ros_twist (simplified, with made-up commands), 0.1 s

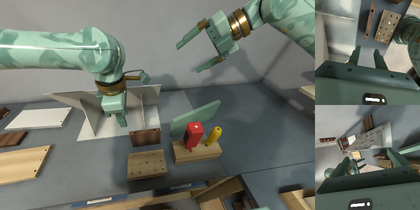R 520 -181 372, 28 68 -68, -1 -71 -71, 110. L 418 61 231, 1 0 -100, -100 0 -1, 40. Base. Head -9 45. Camera 167 -14 527, 70 -11 -71, -16 -99 0

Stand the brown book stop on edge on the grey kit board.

right_twist: {linear: {x: 0.000, y: 0.000, z: 0.000}, angular: {x: 0.00, y: 0.00, z: 0.00}}
right_gripper: {position: 0.110}
left_twist: {linear: {x: 0.000, y: 0.000, z: 0.000}, angular: {x: 0.00, y: 0.00, z: 0.00}}
left_gripper: {position: 0.040}
cmd_vel: {linear: {x: -0.028, y: 0.186}, angular: {z: 0.00}}
head: {pan: 0.00, tilt: 0.00}
